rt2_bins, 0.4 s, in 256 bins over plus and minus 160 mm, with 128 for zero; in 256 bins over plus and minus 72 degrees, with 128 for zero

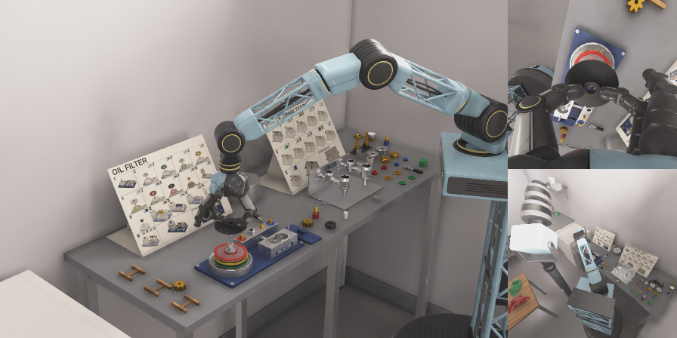R 801 435 164, 0 0 -100, 98 -18 0, 23, tips 0 -26 159, 30 95 176, 0 21 160, -30 95 176. Base. Camera 352 2298 1209, 18 -89 -41, -98 -20 1

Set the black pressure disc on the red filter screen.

0 128 128 115 128 128 128 241 128 128 128 128 128 128 128 128 128 128 128 128 128 128 128
